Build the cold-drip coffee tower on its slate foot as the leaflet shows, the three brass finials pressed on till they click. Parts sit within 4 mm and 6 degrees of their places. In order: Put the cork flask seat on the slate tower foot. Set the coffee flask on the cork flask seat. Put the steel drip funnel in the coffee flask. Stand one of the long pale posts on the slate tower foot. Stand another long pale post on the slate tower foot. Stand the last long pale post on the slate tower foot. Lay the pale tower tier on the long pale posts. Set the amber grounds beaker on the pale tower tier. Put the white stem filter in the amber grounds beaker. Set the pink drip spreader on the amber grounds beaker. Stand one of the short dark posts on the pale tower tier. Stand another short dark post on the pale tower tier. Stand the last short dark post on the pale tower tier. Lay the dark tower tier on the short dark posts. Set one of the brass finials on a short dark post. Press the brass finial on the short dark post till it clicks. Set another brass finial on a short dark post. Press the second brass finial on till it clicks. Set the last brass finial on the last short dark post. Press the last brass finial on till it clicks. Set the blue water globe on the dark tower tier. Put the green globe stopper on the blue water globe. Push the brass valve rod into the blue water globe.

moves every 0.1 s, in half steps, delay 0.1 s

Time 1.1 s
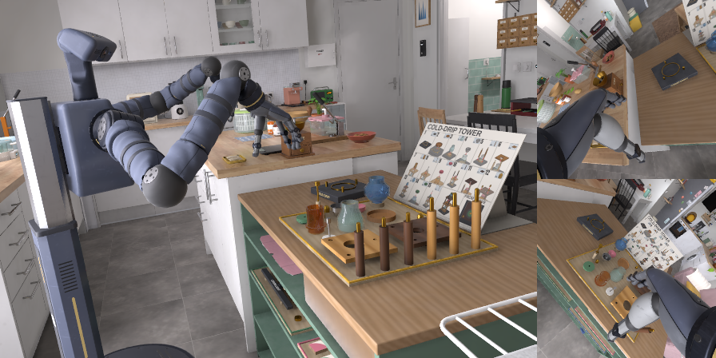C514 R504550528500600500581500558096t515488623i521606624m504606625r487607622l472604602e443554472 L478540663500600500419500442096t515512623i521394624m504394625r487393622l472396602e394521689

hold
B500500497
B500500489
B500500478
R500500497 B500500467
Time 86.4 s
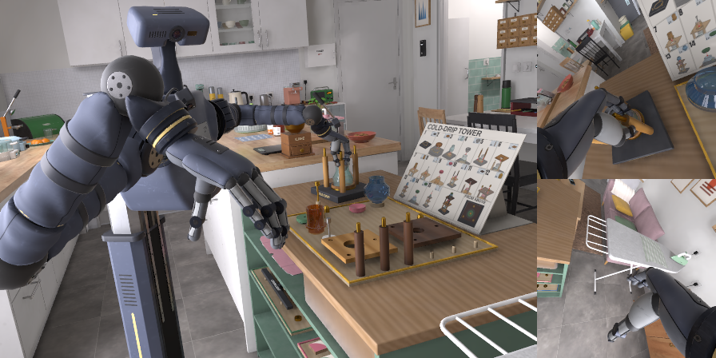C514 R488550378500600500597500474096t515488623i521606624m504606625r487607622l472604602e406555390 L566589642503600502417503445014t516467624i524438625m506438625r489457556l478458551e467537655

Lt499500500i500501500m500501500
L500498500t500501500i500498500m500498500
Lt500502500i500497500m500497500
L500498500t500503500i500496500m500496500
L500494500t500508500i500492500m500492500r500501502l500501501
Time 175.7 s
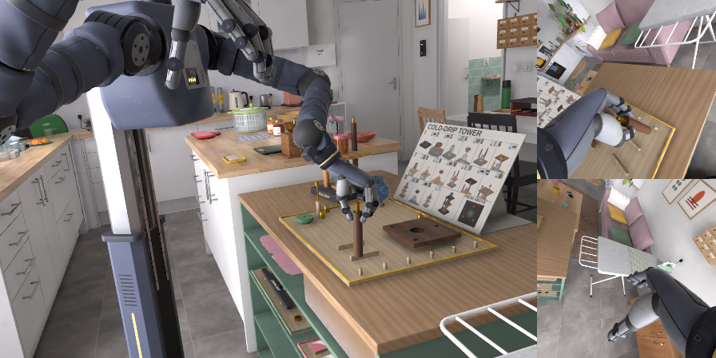C514 R488500378500600500597500474096t515488623i521606624m504606625r487607622l472604602e407505390 L549585487501600500404500528014t515469624i524440625m507439625r490460559l479461554e538512571

L513460602500486503500e502468592
L512464605500486500500t502485495r499499499l500499499e493470595
L511466603500486500500e486470593
L514468603501484502500e480470591
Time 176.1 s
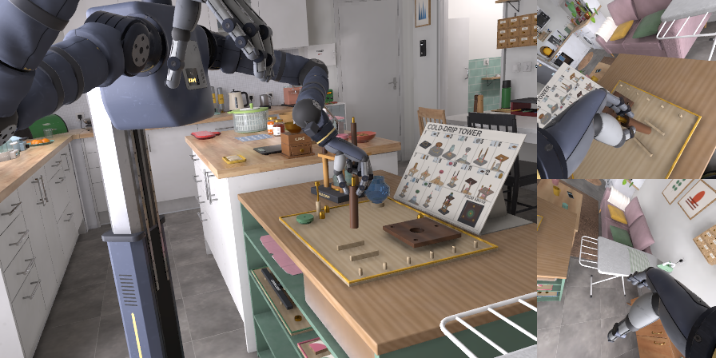C514 R488499378500600500597500474096t515488623i521606624m504606625r487607622l472604602e407505390 L551575509500600499402500518014t515469624i524440625m507439625r490459557l479460552e539505591

L512470605501482502500r500498499l500499499e472470591
L512472605502480499500e467472588
L512474605502480499500e461468588
L512474605501480502500
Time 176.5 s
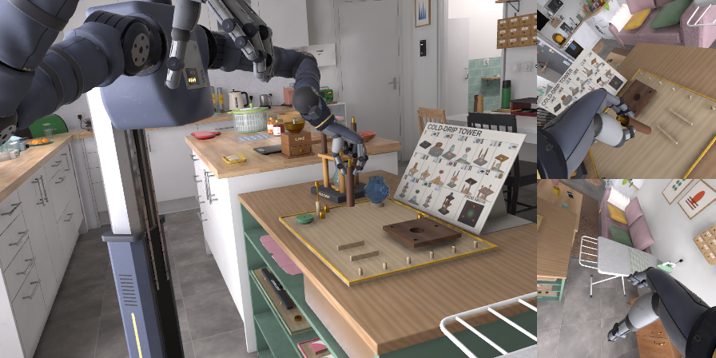C514 R488500378500600500597500474096t515488623i521606624m504606625r487607622l472604602e407505390 L554568532500600500400500505014t515469624i524440625m507439625r490457556l478459551e533498611

L512474605501480502500
L512474605500480500500
L512474605500478500500
L512476605500478500500
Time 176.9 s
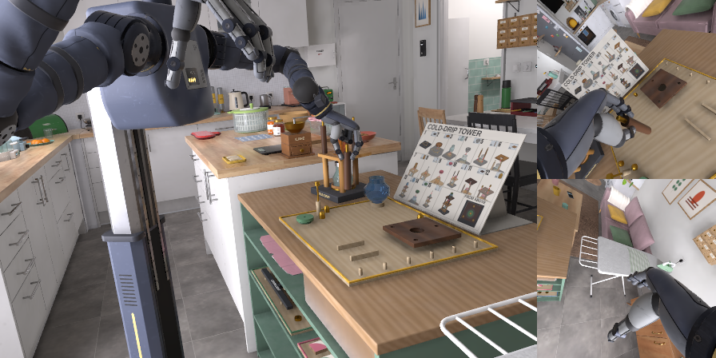C514 R488500378500600500597500474096t515488623i521606624m504606625r487607622l472604602e407505390 L556563555500600500401500490014t515469624i524440625m507439625r490457556l478459551e521492630

L512476605500480500500
L514476606500480500500
L514476606501478502500
L514476606503480500500
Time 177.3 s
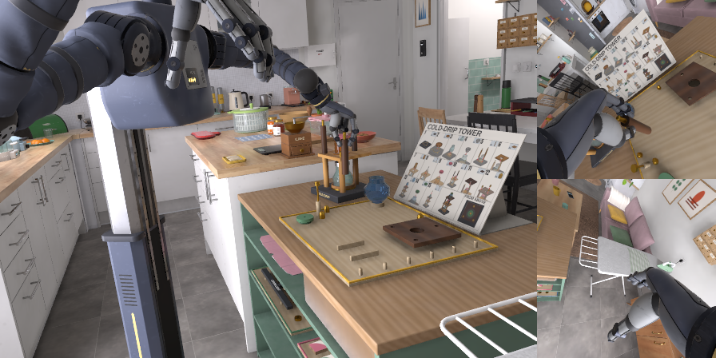C514 R488500378500600500597500474096t515488623i521606624m504606625r487607622l472604602e407505390 L559558578500600499403500474014t515469624i524440625m507439625r490457556l478459551e504487644

L512478605502482499500
L512480605500482500500
L514480606500482500500
L514480606502482499500
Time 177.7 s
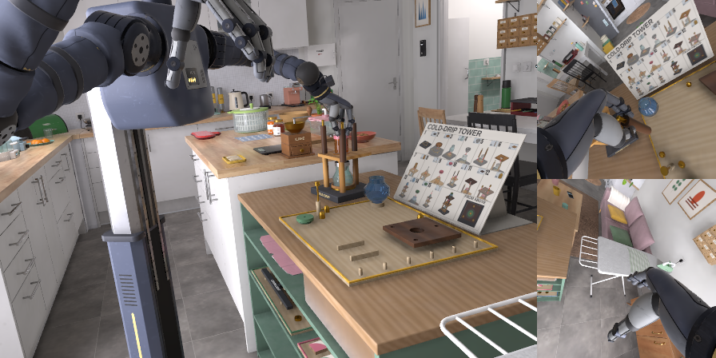C514 R488500378500600500597500474096t515488623i521606624m504606625r487607622l472604602e407505390 L561553601500600500408500460014t515469624i524440625m507439625r490457556l478459551e488482651

Re500502500 L514482606502484499500e443496514
L514484606500486500500
L512488605500488500500
L509496592500490500500
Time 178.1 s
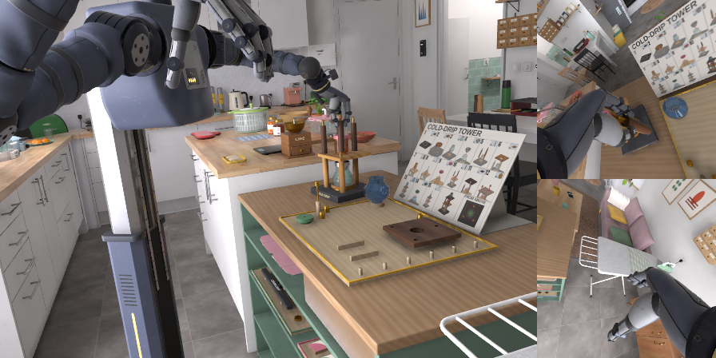C514 R488500378500600500597500474096t515488623i521606624m504606625r487607622l472604602e407505390 L564549624500600500414500450014t515469624i524440625m507439625r490457556l478459551e476481654

L508500574500492500500
L506506550
L503512529502498499500
L502510512
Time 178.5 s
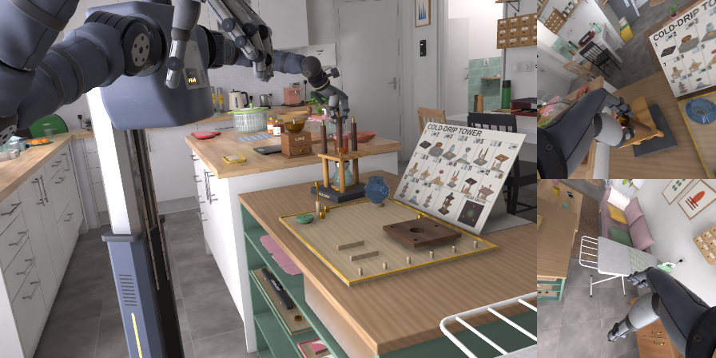C514 R488499378500600500597500474096t515488623i521606624m504606625r487607622l472604602e407505390 L566549641500600500417500445014t515469624i524440625m507439625r490457556l478459551e472480655

hold
hold
hold
hold
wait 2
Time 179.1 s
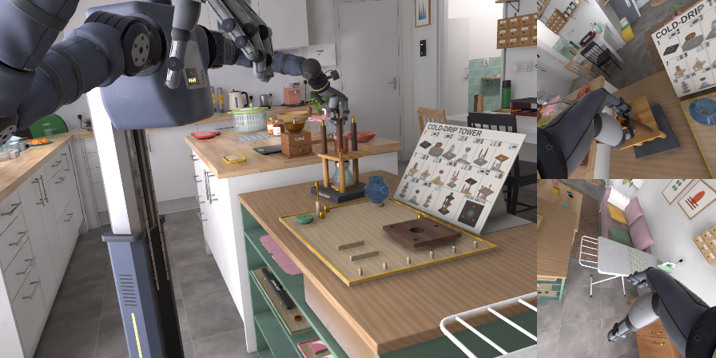C514 R488500378500600500597500474096t515488623i521606624m504606625r487607622l472604602e407505390 L566550642500600500417500445014t515469624i524440625m507439625r490457556l478459551e472480655

L500506500500500497500
L499512498503500495500
L499512498
L499508498
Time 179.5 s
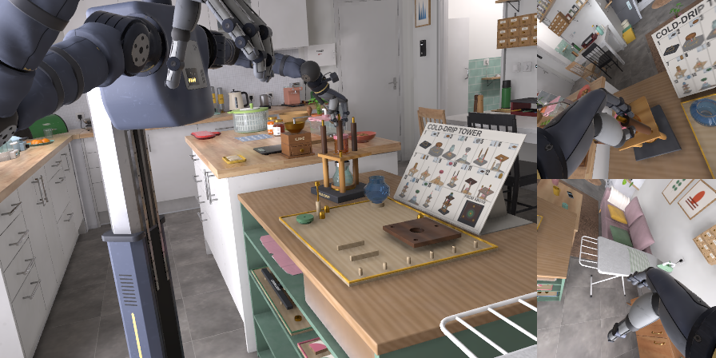C514 R488500378500600500597500474096t515488623i521606624m504606625r487607622l472604602e407505390 L566552642502600502417503445014t515469624i524440625m507439625r490457556l478459551e472480655

L500508500
L500508500
L500508500
L500510500
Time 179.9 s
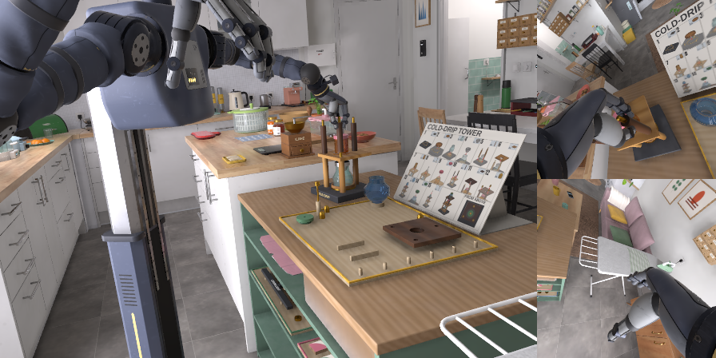C514 R488500378500600500597500474096t515488623i521606624m504606625r487607622l472604602e407505390 L566554642503600502417503445014t515469624i524440625m507439625r490457556l478459551e472480655

L500512500
L500512500
L500514500
L500516500
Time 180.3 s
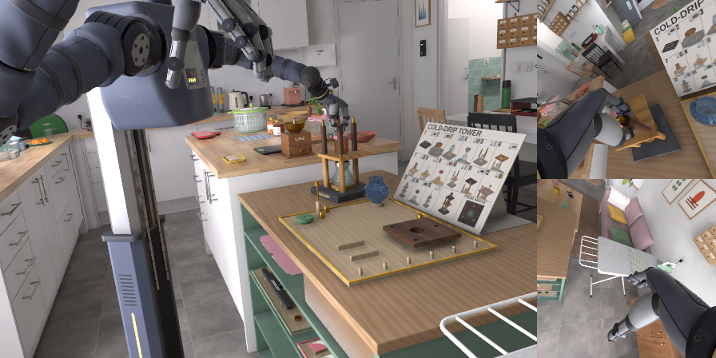C514 R488500378500600500597500474096t515488623i521606624m504606625r487607622l472604602e407505390 L566556642503600502417503445014t515469624i524440625m507439625r490457556l478459551e473480655

L500512500
L500508500
hold
Lt503485496m499509496l500499500
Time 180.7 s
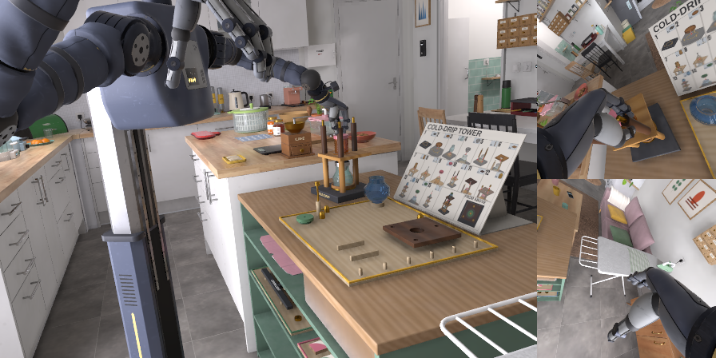C514 R488500378500600500597500474096t515488623i521606624m504606625r487607622l472604602e407505390 L566559642503600502417503445014t515469623i524440625m507439625r490457556l478459551e474480654

hold
hold
L500500500t501492498i499504499m500504499
Lt499500500i500501500m501500500l500501500
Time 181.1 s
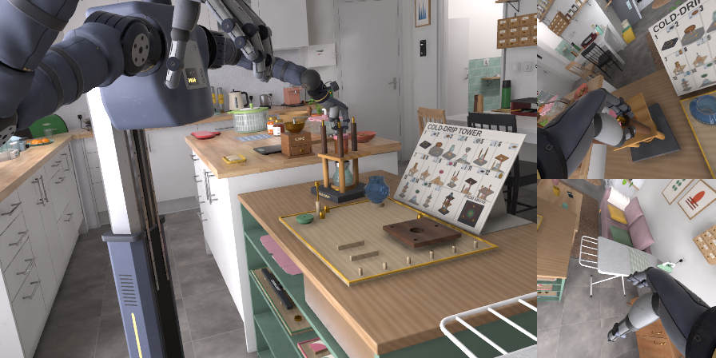C514 R488500378500600500597500474096t515488623i521606624m504606625r487607622l472604602e407505390 L566558642503600502417503445014t516469624i524440625m506439625r490457556l478458551e474480654

L500498500t500501500i500499500m500498500
Lt500502500i500497500m500497500
L500498500t500503500i500496500m500496500
L500496500t500508500i500490500m500492500r500501502l501500501
